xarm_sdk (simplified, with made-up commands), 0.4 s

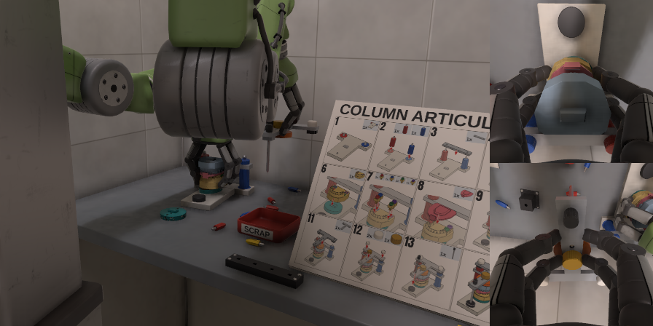R 577 -162 191, 25 -4 -97, 13 99 0, 22, tips 18 -18 146, 18 20 146, -18 19 146, -18 -18 146. L 613 -3 47, 0 0 -100, 14 99 0, 45, tips 19 31 146, 18 -31 146, -18 -36 146, -18 36 146. Base. Camera -383 -356 364, 93 26 -25, 27 -96 1
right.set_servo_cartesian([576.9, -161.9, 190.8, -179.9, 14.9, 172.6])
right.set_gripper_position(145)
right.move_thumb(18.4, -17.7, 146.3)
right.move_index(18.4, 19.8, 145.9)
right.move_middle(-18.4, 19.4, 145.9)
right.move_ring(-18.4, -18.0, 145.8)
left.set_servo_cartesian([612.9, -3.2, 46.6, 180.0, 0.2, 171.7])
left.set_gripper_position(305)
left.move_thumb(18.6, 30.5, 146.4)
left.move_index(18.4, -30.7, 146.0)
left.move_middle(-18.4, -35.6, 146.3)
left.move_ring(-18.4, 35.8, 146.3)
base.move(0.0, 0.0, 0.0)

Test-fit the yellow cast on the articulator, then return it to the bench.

right.set_servo_cartesian([575.8, -161.8, 192.5, -179.8, 15.1, 172.6])
right.set_gripper_position(44)
right.move_thumb(18.4, 3.3, 137.2)
right.move_index(18.4, -12.8, 129.2)
right.move_middle(-18.4, -12.5, 130.3)
right.move_ring(-18.4, 12.0, 129.8)
left.set_servo_cartesian([613.6, -5.4, 43.8, 180.0, 0.2, 171.7])
left.set_gripper_position(205)
left.move_thumb(18.5, 14.7, 142.0)
left.move_index(20.4, -8.7, 140.0)
left.move_middle(-16.4, -10.6, 140.3)
left.move_ring(-16.4, 10.8, 140.2)
base.move(0.1, 0.0, 0.0)
